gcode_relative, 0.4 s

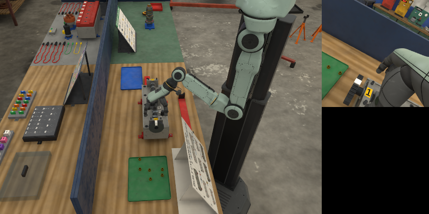R 264 -363 222, 16 11 -98, 62 -78 1, 64, tips 19 0 149, 19 113 150, 8 53 90, -14 48 79. Base. Camera 1145 248 1247, -62 -41 -67, -56 83 2

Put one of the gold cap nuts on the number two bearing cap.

G91 G1 X0.0 Y0.0 Z0.0 A0.0 B0.0 C0.0 S82.6
M100 (thumb) -0.1 -8.8 -1.5
M100 (index) -0.1 7.0 -1.6
